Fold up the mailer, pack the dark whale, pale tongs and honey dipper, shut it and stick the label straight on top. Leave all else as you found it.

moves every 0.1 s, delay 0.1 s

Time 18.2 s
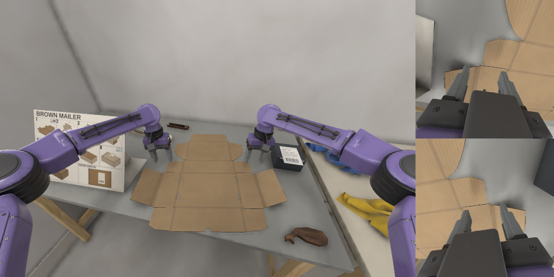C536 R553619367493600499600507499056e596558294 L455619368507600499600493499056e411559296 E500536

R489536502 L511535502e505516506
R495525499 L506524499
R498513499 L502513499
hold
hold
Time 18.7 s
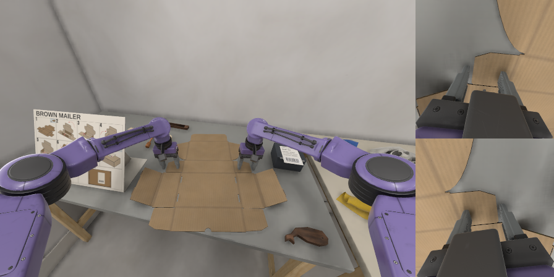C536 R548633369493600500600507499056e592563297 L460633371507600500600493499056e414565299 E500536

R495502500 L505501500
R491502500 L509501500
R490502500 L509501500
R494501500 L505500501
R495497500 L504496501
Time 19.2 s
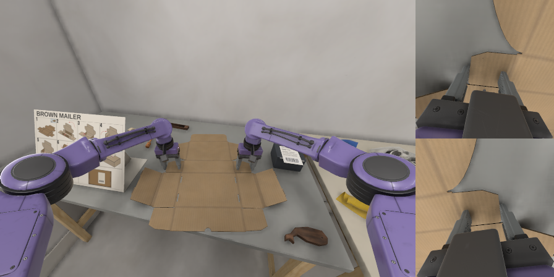C536 R547633370494600500600506499058e591563298 L461633371506600500600494499057e415565300 E500536

R495492500e501500500 L504491501
R494484500 L506484500
R492479499 L509479499
R488476500 L512476499
R484476500 L516475499e507492500
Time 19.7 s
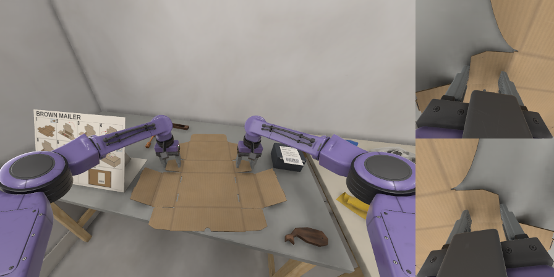C536 R546629370495600500600505499058e591562298 L462629371505600500600495499058e416563299 E500536

R479476500 L520477499e510493501
R475479500 L524479500e513494502
R472484500 L528484500e516495503
R471489500 L529489500500500498500
R478496500 L522496500
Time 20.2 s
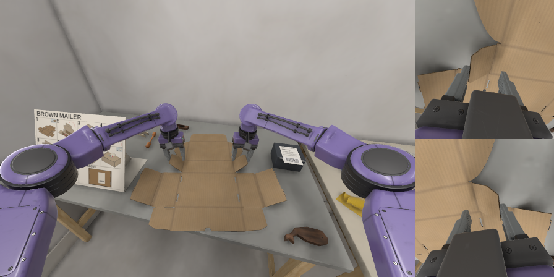C536 R539618370495600500600505499058e585558299 L469618371505600500600495499057e421559301 E500536

hold
hold
hold
R494504500499499509463 L505504501499500491463
R491502500499499516500 L509503500499500484500
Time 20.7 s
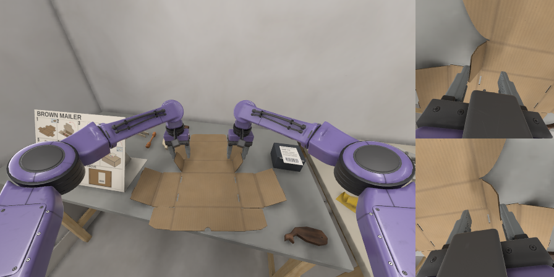C536 R535615370495600501600505499057e582556300 L474615371505600501600495499057e425558301 E500536

R481506500499500521500 L518506500499500479500
R474511500499500522500e518518500 L526511501499500479500
R470517500499500521500e513523503 L530517501499500479500
R471523500499500520500 L529523501499500481500
R477530501499500513500 L523530501499500487500
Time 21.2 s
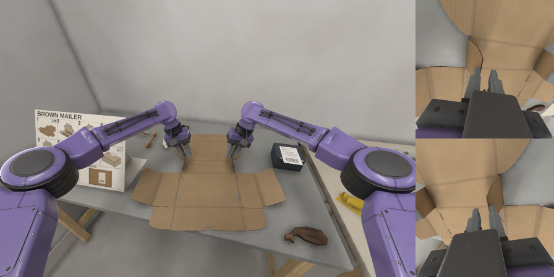C536 R526614371468595501595532499019e588561299 L482614371531595501595469499019e419562301 E500536

R481525501 L518526501e500518504
R487523499 L512524499
R491522499 L508522499
R495520500 L505519500
R497517500 L503516500
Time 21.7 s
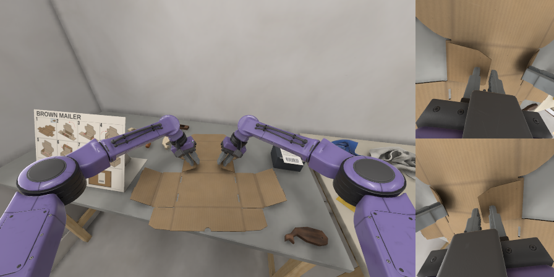C536 R519626370458591500591542499020e588568300 L490626371542591500591458499020e419569302 E500536

L502510500
hold
R499505500
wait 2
R506488498501494496536 L494489498501505503540
R514472496503489492500e502485496 L487473496503510507540
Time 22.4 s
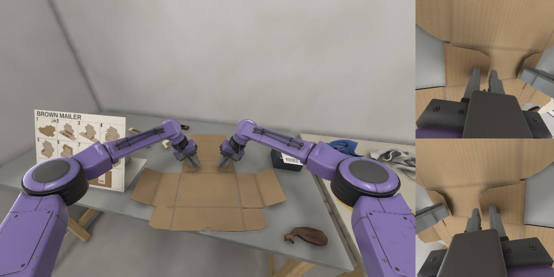C536 R518629370458591501591542499020e588569301 L490629371542591500591458499020e420571303 E500536

R520456495505485490500e503477494 L480459495505515510540
R520451490506483489500e504476493 L482453493506517510514
R517459477507477489500 L492459493508523510500
R512471462508470488500 L504470493510530509500e509489500
R506487447508464489500 L520486492510537506500
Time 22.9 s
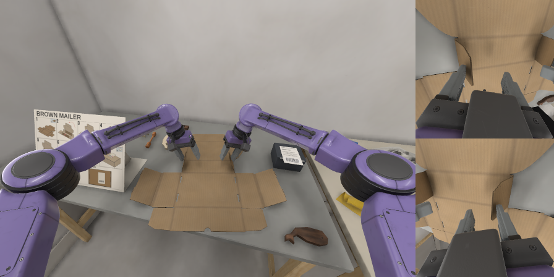C536 R525614366471596500593528523056e590561298 L484614368530595500593471476070e419562300 E500536

R501497437507461490500e527490483 L530498492510540504500
R498504432507460490500e526495484 L536505492510542502500
R496506431506460491500e522497486 L538508492510542502500
R496506431506460491500e518497487 L538508492510542502500
R496506432506460491500e514496489 L538508492510541501500
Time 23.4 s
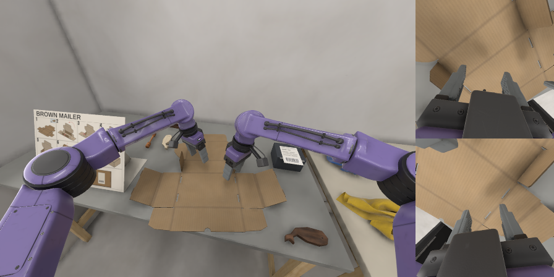C536 R526612340487599500568509573056e601556290 L496612365523597499562484423070e428563303 E500536

R494508433507460491500e508498493 L538510492510541501500
R491512437506462491500e502498498 L536516493509539501500
R482523449504469493500e490503508 L527528495508530501500
R475533464503476495500e479508517 L517539497505519500500
R469540478501484497500e472514523 L507543499503509500500
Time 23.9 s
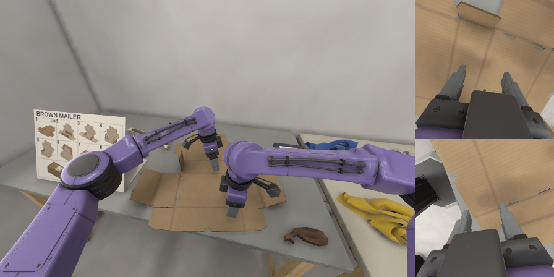C536 R522616312499600506517494598056e604555288 L512618362521598500507498400070e439569306 E500536

R469540488500490499500e471516522 L502539500
R479533494e479515516 L500530500
R490523497500498501500e489513509 L500521500
R498512499 L500512500
R500506500
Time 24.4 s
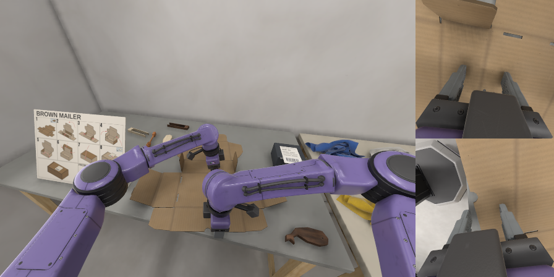C536 R512632306500600507501493600056e594561297 L514632362521598500499500400069e440577306 E500536

R500502502
hold
hold
R500501511
R500501518
R501501518
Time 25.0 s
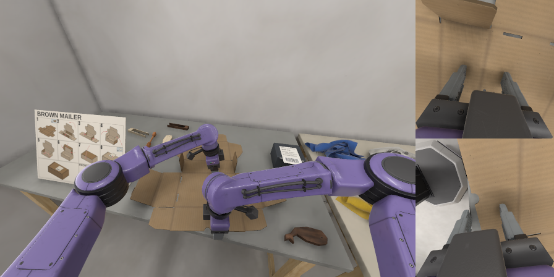C536 R511633306500600507500493600056e594562297 L514632362521598500499500400069e440577307 E500536

R500500511
R500497506
R500492506
R500488507
R500485508
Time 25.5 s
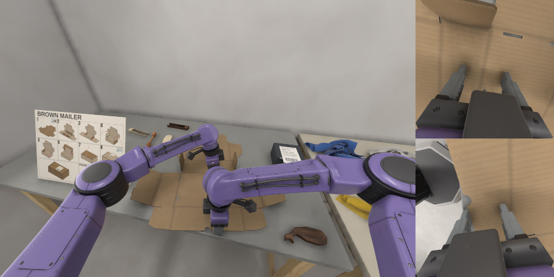C536 R511632310500600506501494600057e593562298 L514632362521598500499500400069e440577307 E500536

R500483511e500495498
R500481513
R500479516
R500478518
R500479522
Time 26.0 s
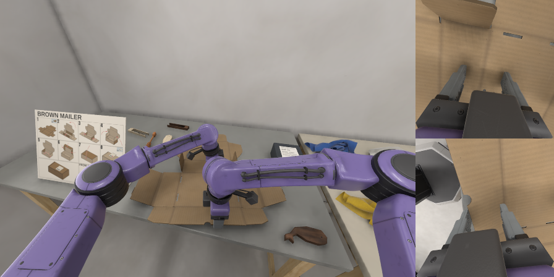C536 R511625312500600505501495600058e594559297 L514632362521598500499500400069e440577307 E500536

R500481525
R500485527
R500487525e496501502
R501492518e497502502
R500497510
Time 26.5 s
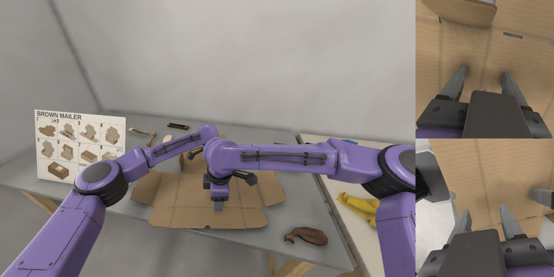C536 R511616321500600507501493600056e592556296 L514632362521598500499500400069e440577307 E500536

hold
R500501502
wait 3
R500502502
R500502503
hold
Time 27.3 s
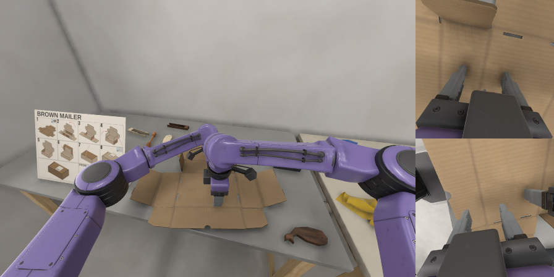C536 R511615323500600507501493600056e592556296 L514632362521598500499500400069e440577307 E500536

hold
hold
R500508486505500500500
R500515469510500500500
R500521457513500500500e507495494
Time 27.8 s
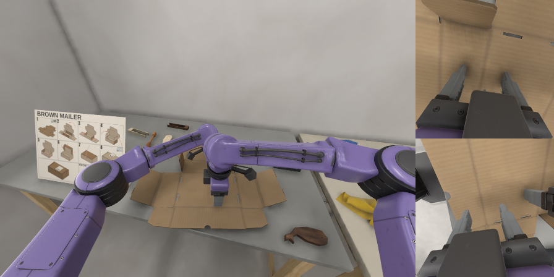C536 R511616322500600508501492600056e592556296 L514632362521598500499500400069e440577307 E500536

R500522458513500500500e502496497
R500526471509500500500e498503502
R500528486505500500500
R500523502
R500514512
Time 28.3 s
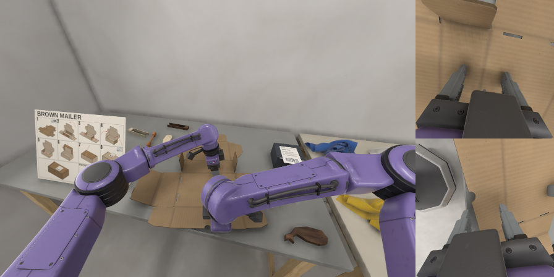C536 R511626307500597525501475597056e594556295 L514632362521598500499500400069e440577307 E500536

R500502515
R500494513
R500488511
R500484513
R500482516501500500500e503496497
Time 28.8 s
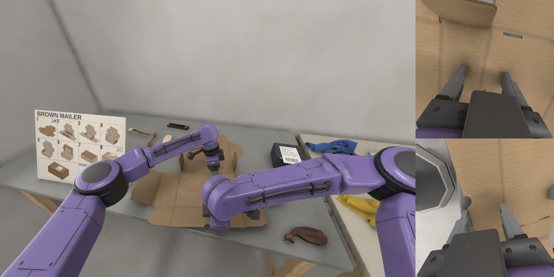C536 R511628310500597525501475597057e593557296 L514632362521598500499500400069e440577307 E500536

R500480520
R500481523
R500481527
R500484529
R501486529
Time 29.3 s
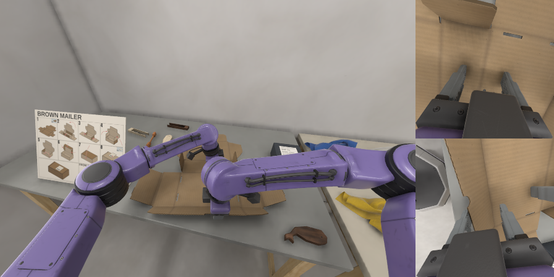C536 R511619317500597524501476597057e594554295 L514632362521598500499500400069e440577307 E500536

R501491521
R500496513
hold
hold
R500500503
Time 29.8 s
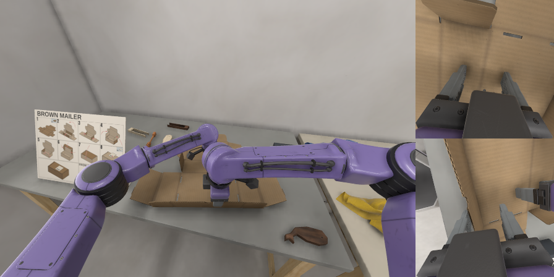C536 R511615323500597525501475597056e593553294 L514632362521598500499500400069e440577307 E500536

R500500504500500500478
R501499510500500503500e506508501
R501498517501500506500e511513500
R501500527509500508500e515516499
R501504533518501508500e515515498
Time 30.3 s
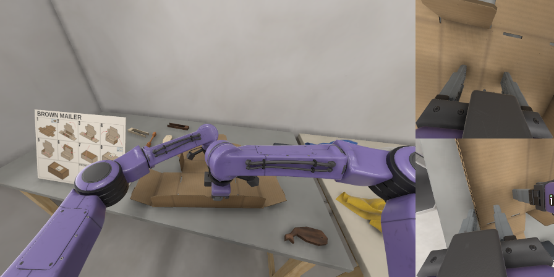C536 R511614326496597526502474597035e595555294 L514632362521598500499500400069e440577307 E500536

R501512534525502508500e515516498
R501519530526503508500e514519499
R501523522519502508500e510522500
R500525515511501507500
R500524510504501505500
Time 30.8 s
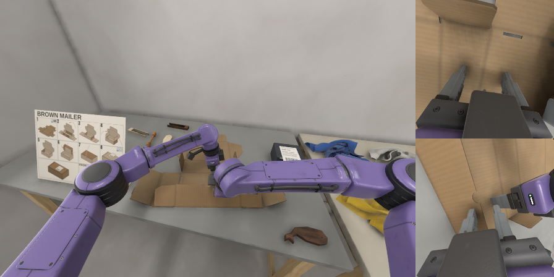C536 R512619338486582556510445583034e601563294 L514632362521598500499500400069e440577307 E500536

R500525508501501503500
R500525508
R500523507498500501500
R500522506
hold
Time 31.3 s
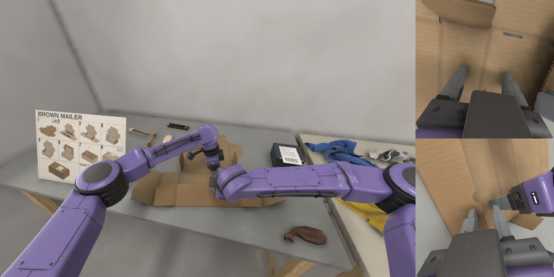C536 R512622341483579559512442581032e603566295 L514632363521598501499501400068e440577308 E500536

hold
hold
hold
hold
hold
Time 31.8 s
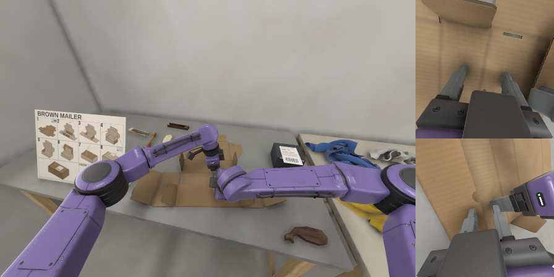C536 R512624341483579559512442581032e603567294 L514632362521598500499500400068e440577307 E500536

hold
hold
hold
R499509499
R499504497 L500512502
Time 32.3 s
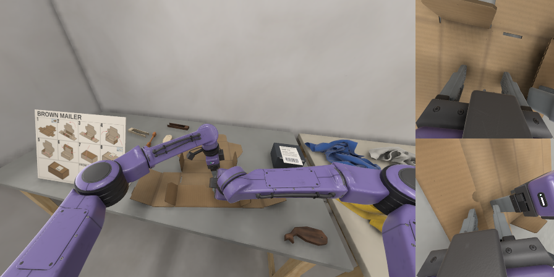C536 R512624341483579559512442581032e603567294 L514632362521598500499500400068e440577307 E500536

R499498494497500498500 L500511503500499500500
R499491488494500496500 L500510504
R499485484489499493500e492484501 L500509504
R499484480482498492500 L500508504
R501488476474497493500 L500507503
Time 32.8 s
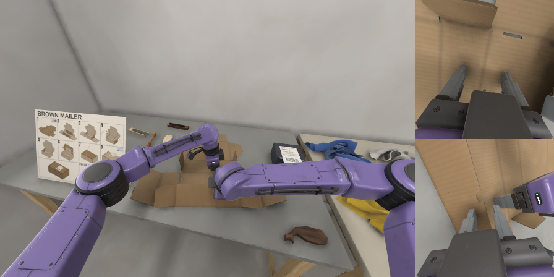C536 R512620336488584553508448585034e601563294 L514632362521598500499500400069e440577307 E500536

R508498468462494499500e504498497 L500505503
R515505462454493506500e515514495 L500504503
R514507471463495508500
R507503485480497506500
R501501496
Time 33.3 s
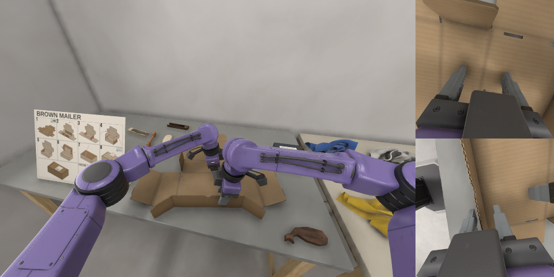C536 R516619323483599503501498600034e603564292 L514632362521598500500500400070e440576306 E500536

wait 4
R500501500
hold
hold
hold
R500501501500500499466 L499489500500500500486
L495474499500500501500
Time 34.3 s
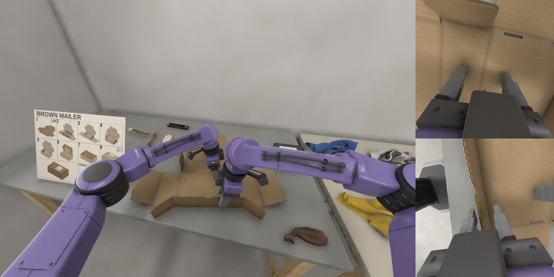C536 R516619322482598500500500600034e604564292 L514632362521598500500500400070e440577307 E500536

L480460493501500503500e481478497
L463457485501500505500e465475494
L449458479500500507500e455474490
L445461476499499507500e454472486
L447468468499499507500e453474482
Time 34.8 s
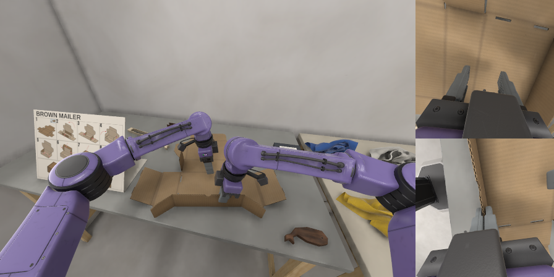C536 R516620322483599500500500600006e604564292 L504617358516599501499501400056e430568304 E500536

L452475459499500507500e451479478
L459486447499500506500e452485476
L466495440499500505500e454490474
L470501435499500504500e456493472
L472503434499500504500e459494471
